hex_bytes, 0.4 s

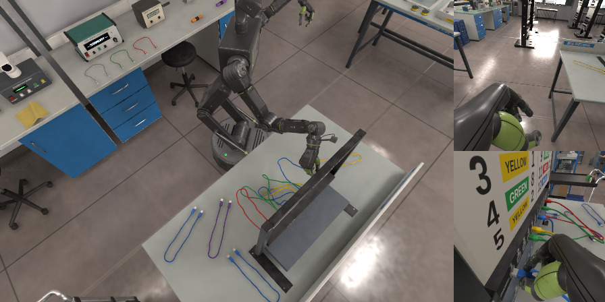R 354 1120 494, 39 81 -44, -74 -1 -68, 2, tips 15 34 125, 16 58 126, 7 45 63, -10 43 56, -22 42 51. L 433 1036 1511, -27 77 -58, -91 -1 42, 14, tips 15 -26 124, 15 -67 125, 6 -44 74, -10 -40 66, -21 -39 60. Base. Camera 1322, -5 87 49, 100 6 0

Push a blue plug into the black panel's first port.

8267EF814800800800FFF8008008008008008008008008008008008008008008008008047FF800800800D9D800800800800800800800800800800800800800800800800800800
